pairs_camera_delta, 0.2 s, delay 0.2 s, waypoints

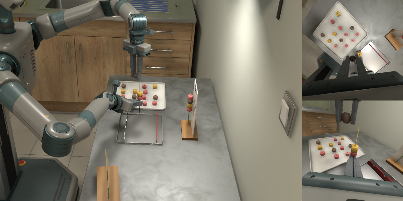R -58 13 1810, 55 2 84, 78 34 -52, 2. L -70 -117 1773, -4 86 51, 79 34 -51, 23. Base. Camera 1005, 3 -86 -51

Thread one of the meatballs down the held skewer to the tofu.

R: position x=+1 y=+2 z=+1 rotation rx=-0.1 ry=-0.1 rz=+0.6 grip=-1 | L: position x=+29 y=+0 z=-23 rotation rx=-0.1 ry=+0.2 rz=-0.3 grip=-2 | base forward=+0 left=+1 turn_left=+0.0
